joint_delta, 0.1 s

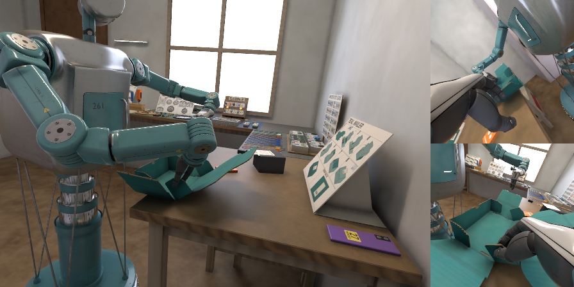R joints 59 20 -43 67 88 -99 -47, 470 -109 863, -43 -1 -90, -1 100 0, 0, tips 15 42 124, 20 53 125, 5 54 126. L joints 24 78 -25 103 133 -69 -84, 382 309 920, 1 -34 -94, -5 94 -34, 46, tips 15 -16 124, 21 -77 125, 4 -78 125. Torso joints 276. Base. Camera 743 -734 1152, -25 94 -23, 96 28 8

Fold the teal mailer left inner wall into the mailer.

R466531507598479536515500t503528487i500482491m500489495 Lt500500500i500500500m500501500 B500500500
